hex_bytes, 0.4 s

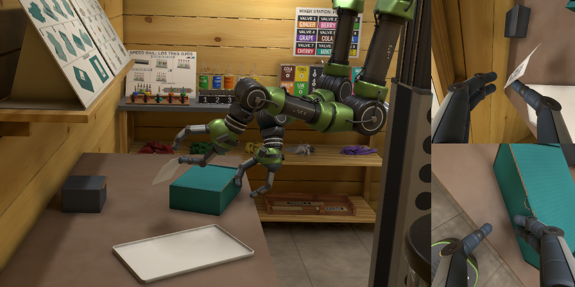R 114 578 1595, -57 79 -21, -77 -42 49, 36, tips 0 -28 146, 12 26 147, -12 26 146. L -78 402 1368, -91 41 -2, 41 91 1, 24, tips 0 22 146, 12 -19 147, -12 -19 147. Base. Camera 1422, 1 27 96, 100 -3 0

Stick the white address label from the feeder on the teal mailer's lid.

7F280580C800800800B4A800800800800800800800800800800800800800800800CFC800800800800800800800800800800800800
